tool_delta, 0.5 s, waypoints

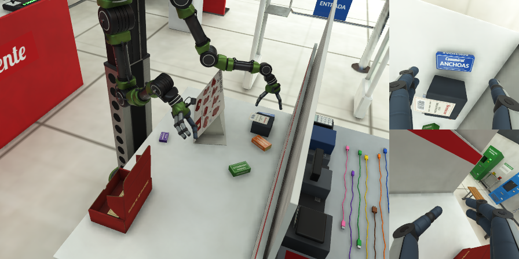R 31 849 966, 36 39 -85, -61 -59 -53, 43, tips 0 -31 145, 12 30 147, -12 29 147. L 527 1167 1635, -5 98 -20, 98 0 -22, 126, tips 0 76 145, 12 -73 146, -12 -74 147. Base. Camera 1261, 4 65 76, 100 -6 0

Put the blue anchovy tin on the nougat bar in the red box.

R500500500500500500501t500500500i500500500m500500500 L513500572500500500500i500500501m500500500 B500500500
